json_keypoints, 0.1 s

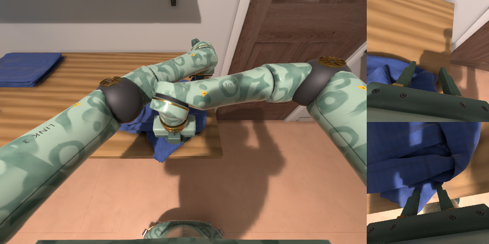R 433 23 791, 11 0 -99, 0 -100 0, 37. L 763 -64 814, 66 0 -75, 0 -100 0, 53. Base. Head 0 54. Camera 218 0 1194, 58 0 -81, 0 -100 0
{"right": {"points": [420.2, 23.1, 910.6, 433.1, 52.1, 791.3, 433.3, -5.2, 791.2]}, "left": {"points": [684.2, -64.1, 904.5, 763.0, -100.8, 814.1, 763.1, -27.6, 814.1]}, "base": [0.0, 0.0, 0.000], "head": [-0.001, 0.948]}

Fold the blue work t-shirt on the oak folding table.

{"right": {"points": [413.4, 18.8, 907.2, 427.9, 51.5, 789.1, 434.7, -5.4, 788.1]}, "left": {"points": [681.8, -66.1, 897.7, 760.6, -102.8, 807.3, 760.7, -29.7, 807.3]}, "base": [0.0, -0.1, 0.000], "head": [-0.001, 0.946]}
